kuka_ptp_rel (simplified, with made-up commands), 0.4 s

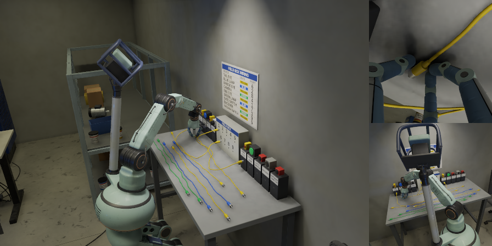R joints -28 34 74 7 53 -160, 522 333 13, 5 24 -97, -100 -4 -6, 17, tips 0 -34 146, 5 3 145, -9 5 147. Torso joints 149. Base. Camera -449 -1506 937, 41 84 -37, 88 -46 -7

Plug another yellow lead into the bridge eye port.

PTP_REL {A1 0.01, A2 0.19, A3 -0.06, A4 0.01, A5 -0.10, A6 -0.02}
GRIP(12.2)
SET_thumb({thumb_x 0.0, thumb_y 4.1, thumb_z 0.0})
SET_index({index_x -4.3, index_y -2.2, index_z -0.4})
SET_middle({middle_x 3.4, middle_y -2.6, middle_z -0.3})
